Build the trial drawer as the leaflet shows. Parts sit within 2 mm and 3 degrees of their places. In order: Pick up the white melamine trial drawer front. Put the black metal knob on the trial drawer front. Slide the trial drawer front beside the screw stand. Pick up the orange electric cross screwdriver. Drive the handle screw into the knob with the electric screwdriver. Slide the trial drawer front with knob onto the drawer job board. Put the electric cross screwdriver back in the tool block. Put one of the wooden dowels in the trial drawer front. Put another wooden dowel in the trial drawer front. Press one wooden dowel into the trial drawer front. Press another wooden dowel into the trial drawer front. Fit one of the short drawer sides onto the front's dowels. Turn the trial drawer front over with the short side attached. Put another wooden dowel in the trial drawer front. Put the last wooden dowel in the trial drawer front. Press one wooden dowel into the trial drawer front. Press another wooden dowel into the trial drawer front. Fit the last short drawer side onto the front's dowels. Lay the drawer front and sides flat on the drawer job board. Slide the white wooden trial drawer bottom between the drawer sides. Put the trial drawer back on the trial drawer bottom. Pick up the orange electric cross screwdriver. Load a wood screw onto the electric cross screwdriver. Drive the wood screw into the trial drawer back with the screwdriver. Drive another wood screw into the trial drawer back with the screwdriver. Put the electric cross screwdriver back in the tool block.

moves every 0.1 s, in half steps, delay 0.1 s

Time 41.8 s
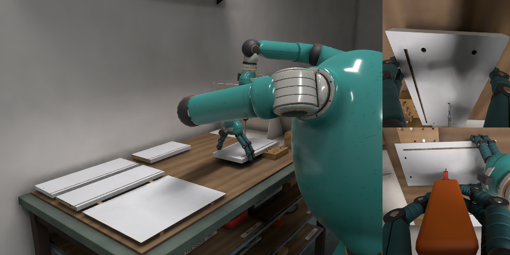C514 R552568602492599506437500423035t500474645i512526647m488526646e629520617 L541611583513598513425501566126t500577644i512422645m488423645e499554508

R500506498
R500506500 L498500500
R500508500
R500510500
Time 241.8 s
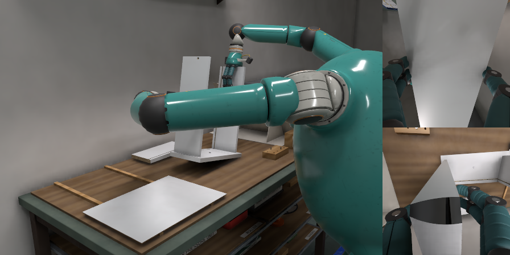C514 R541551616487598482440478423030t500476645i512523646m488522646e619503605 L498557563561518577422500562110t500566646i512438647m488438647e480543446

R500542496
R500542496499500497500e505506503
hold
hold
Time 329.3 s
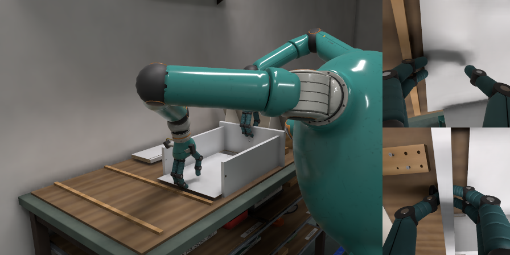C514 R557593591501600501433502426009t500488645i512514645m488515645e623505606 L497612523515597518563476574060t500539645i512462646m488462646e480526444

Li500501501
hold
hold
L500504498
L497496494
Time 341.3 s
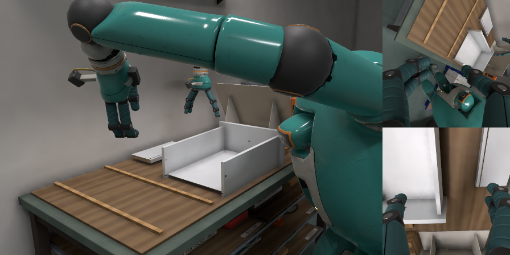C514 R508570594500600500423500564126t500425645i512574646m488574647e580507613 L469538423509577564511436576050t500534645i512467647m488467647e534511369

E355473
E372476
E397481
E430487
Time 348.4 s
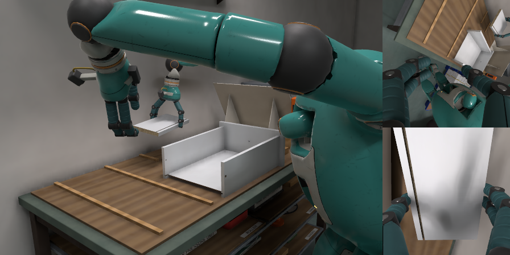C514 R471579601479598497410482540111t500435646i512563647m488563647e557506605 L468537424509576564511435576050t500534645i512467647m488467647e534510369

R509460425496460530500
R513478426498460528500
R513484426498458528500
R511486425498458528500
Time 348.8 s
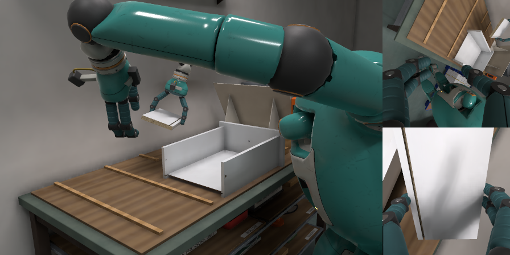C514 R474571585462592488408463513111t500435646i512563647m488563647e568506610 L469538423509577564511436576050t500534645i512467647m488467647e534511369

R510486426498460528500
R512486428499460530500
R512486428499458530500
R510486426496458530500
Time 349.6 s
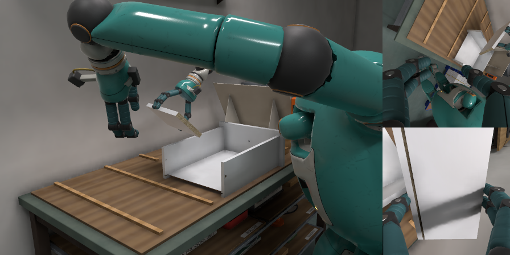C514 R478565552443569456442428462111t500434646i512563647m488562647e576509613 L468538423509577564511436576050t500534645i512467647m488467647e534511369

hold
R501498499
hold
hold
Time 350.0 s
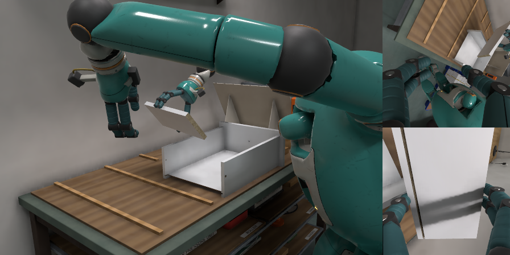C514 R479564546442564449452423457111t500434646i512563647m488562647e575509613 L468538423509577564511436576050t500534645i512467647m488467647e534511369

R500498497
R499500496499498499500 B500500498
R497500494 B500500496
R496500493 B500500495
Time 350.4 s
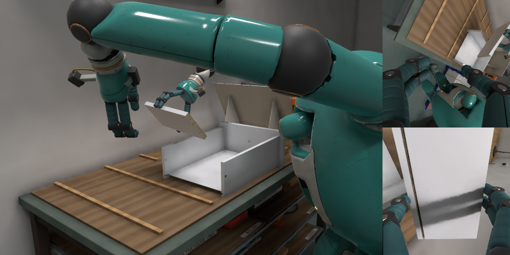C514 R479564546443564449452423457111t500434646i512563647m488562647e575509613 L468538424509577564511436576050t500534645i512467647m488467647e534511369

R494498489500498500500 B500500495
R493498487 B500500493
R492498485500496500500e483492492 B500500492
R491498483e481490491 B499500490
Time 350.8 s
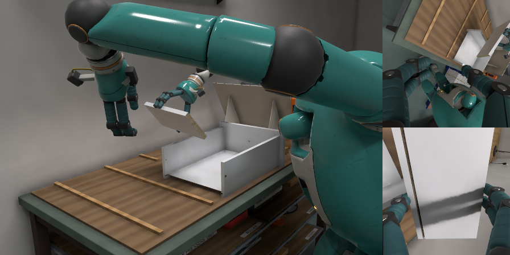C514 R478564546443564449452424457111t500434646i512563647m488562647e575509613 L467538427511577563512436576050t500534645i512467647m488467647e532511370

R489498482500496500500 B499500489
R491500481499494499500 B500500488
R489498477499494499500 B500500487
R485500474500494500500 B500500486
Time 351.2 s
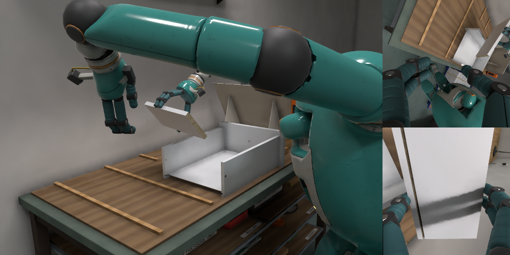C514 R479564546443564449452423457111t500434646i512563647m488562647e575507612 L466538431513577563515436575050t500534645i512467647m488467647e528511373

R485498471500494500500 B499500485
R485498472500494500500 B499500484
R486498470500494500500 B500500483
R484500469500494500500 B500500482
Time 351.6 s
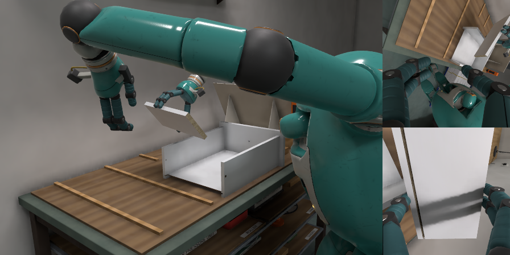C514 R479564546443565449452424457111t500434646i512563647m488562647e575507611 L464538438516577562519436574050t500534645i512467647m488467647e524511377

R480500467500492500500 B499500481
R481498466498492499500 B499500481
R483496463497492500500 B500500480
R480498462499492502500 B500500479
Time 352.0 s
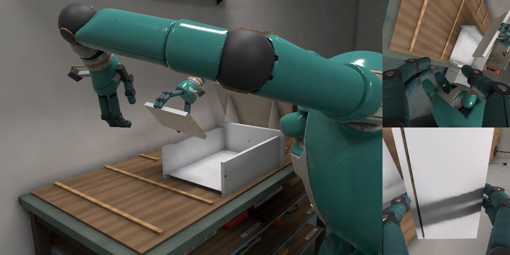C514 R479564546443565449451424457111t500434646i512563647m488562647e575506610 L462538447519577561523436573050t500534645i512467647m488467647e518511382

R478500461500492500500e462494481 B499500478
R478498461500492500500 B499500477
R479496458500490500500 B499500477
R480502460500490500500 B499500477
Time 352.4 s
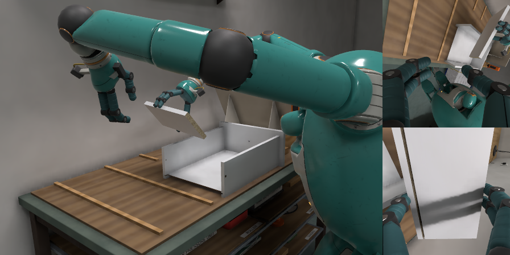C514 R478564546443564449452424457111t500434646i512563647m488562647e576506609 L460538457524577560528436571050t500534645i512467647m488467647e512510388

R476500458500490500500 B500500476
R476498457500490500500 B500500476
R478498456498492499500 B499500476
R478498455498492499500e463504481 B499500476
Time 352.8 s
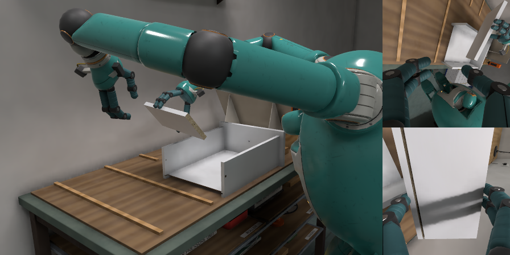C514 R478564546443565449452424457111t500434646i512563647m488562647e577508607 L459538468528577558533436569050t500534645i512467647m488467647e506511395

R479498456500490500500e461502479 B499500475
R476498456499490502500e463506480 B500500475
R476498456499490502500e462510481 B500500476
R477500458500490500500e463508480 B499500476
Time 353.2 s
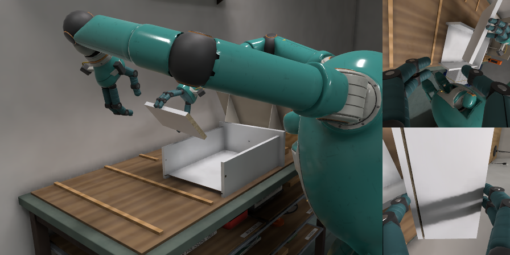C514 R478564546442564449452423458111t500434646i512563647m488562647e578509605 L459538479532577556538436566050t500534645i512467647m488467647e500511403

R478500459500490500500e463506479 B499500476
R478494457498490499500 B499500476
R479498458498492499500 B499500477
R478500459500492500500 B500500477
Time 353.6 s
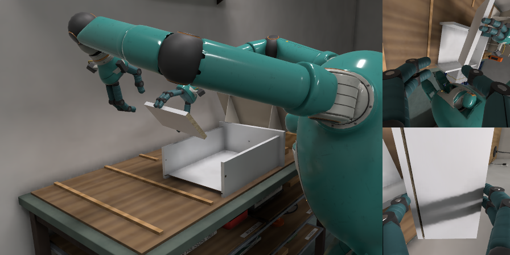C514 R478564546443564449452424457111t500434646i512563647m488562647e580510603 L460538490536577553543436563050t500534645i512467647m488467647e495511411

R477498459500490500500 B500500477
R478498460500490500500 B499500477
R480500461500492500500 B499500478
R481498462500492500500 B500500479
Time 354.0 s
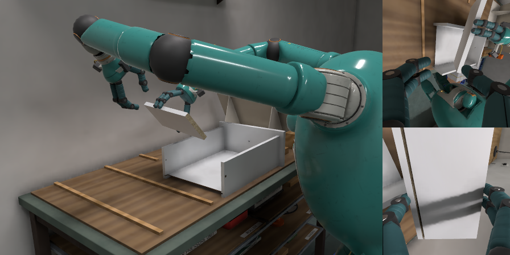C514 R478564546443565449452424457111t500434646i512563647m488562647e581513601 L461538500540577550547436560050t500534645i512467647m488467647e491511419

R482498465498492500500e472504481 B500500480
R481500467498494500500 B499500481
R482498468500494500500 B499500481
R484494466500492502500 B499500482
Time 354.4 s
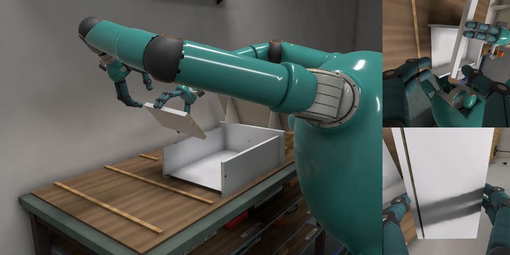C514 R478564546443565449451424458111t500434646i512563647m488562647e582514598 L463538509543577548551436557050t500534645i512467647m488467647e488511426

R485498471500492500500 B500500483
R484502473500494500500 B500499484
R483498475500494500500 B500499485
R487498476498494500500 B499500486
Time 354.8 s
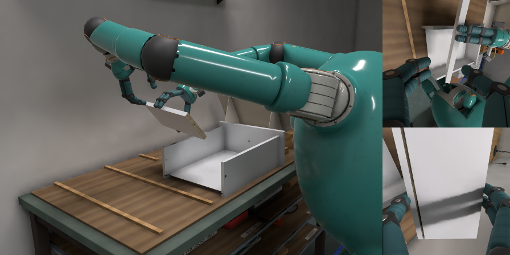C514 R478564546443565449452424457111t500434646i512563647m488562647e584516596 L465538517545577546554436554050t500534645i512467647m488467647e485511433

R489498476498496500500 B499500488
R491500477500496500500 B500500489
R490498483500496500500 B500500490
R491498485500496500500e487496487 B500500490
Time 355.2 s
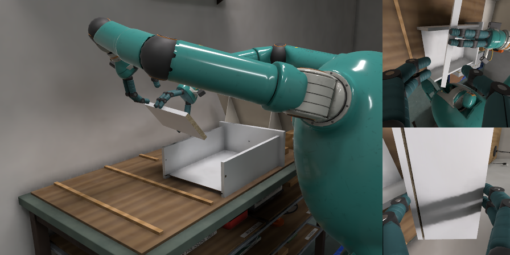C514 R479564546443564449452424457111t500434646i512563647m488562647e584518594 L467538522547577544556436552050t500534645i512467647m488467647e484511438

R493498487 B500500492
R495496488500498500500 B500500493
R495502490 B500500495
R494498494498498500500 B500500496
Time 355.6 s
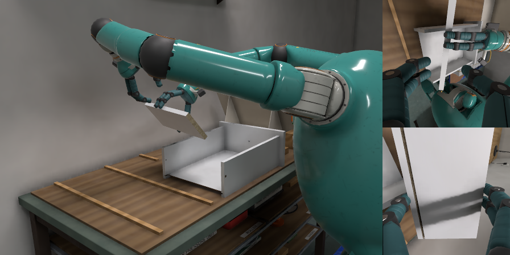C514 R479564546443565449451424457111t500434646i512563647m488562647e585518592 L468538525548577543557436551050t500534645i512467647m488467647e483511441

B500500497
R500500498
R500498498
hold
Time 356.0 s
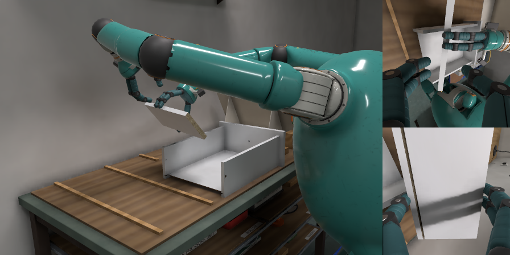C514 R479564547443564449452423458111t500434646i512563647m488562647e585519592 L468538526548577542557436551050t500534645i512467647m488467647e483511442

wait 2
E505500
E524499
E553498
E586497
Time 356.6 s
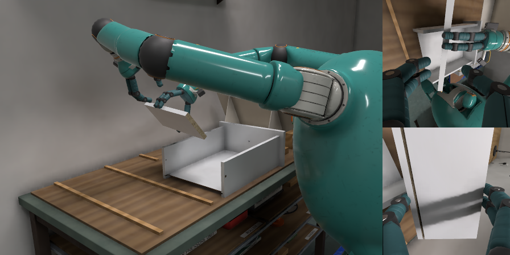C514 R479564547443564449451423458111t500434646i512563647m488562647e585519592 L468538526548577542557436551050t500534645i512467647m488467647e483511442

E615496
E637496
E650496
E651495
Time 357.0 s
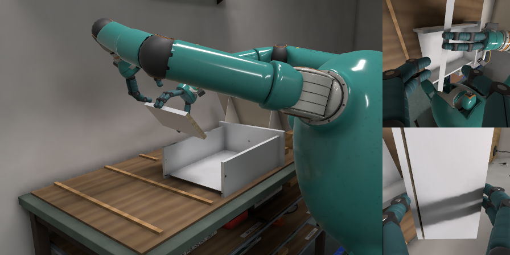C514 R479564547443564449451423458111t500434646i512563647m488562647e585519592 L468538526548577542557436551050t500534645i512467647m488467647e483511442

E642495
E622496
E594497
E560498
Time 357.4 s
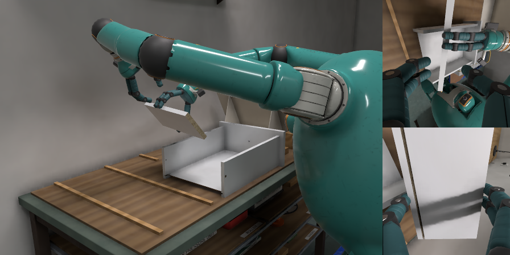C514 R479564547443564449451423458111t500434646i512563647m488562647e585519592 L468538526548577542557436551050t500534645i512467647m488467647e483511442

hold
hold
hold
hold
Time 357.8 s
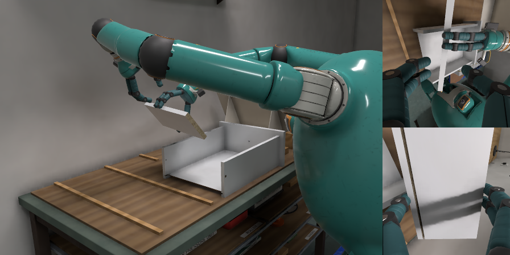C514 R479564547443564449451423458111t500434646i512563647m488562647e585519592 L468538526548577542557436551050t500534645i512467647m488467647e483511442

hold
hold
L513528514502506502500
L526556527502512502500
L531560531502510502500
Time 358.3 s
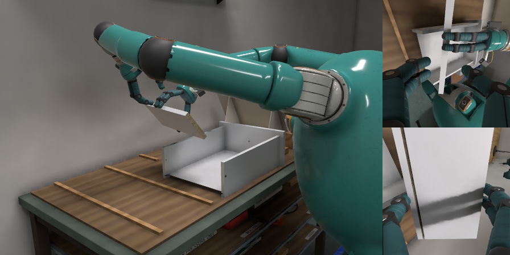C514 R479564546443564449452423458111t500434646i512563647m488562647e585518592 L470542528549576542559436548050t500534645i512467647m488467647e482511442

L528548527502506502500
L527542521
L526540519
L524536520
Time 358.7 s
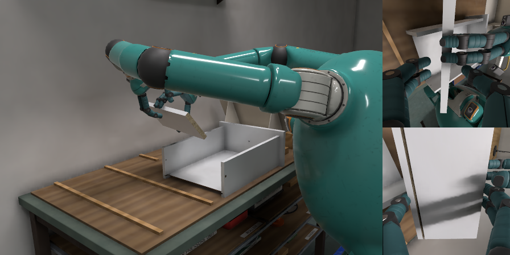C514 R479564547443564449451423458111t500434646i512563647m488562647e585519592 L476553534550576540562436545050t500534645i512467647m488467647e481516444

L522534518
L514520509
hold
hold
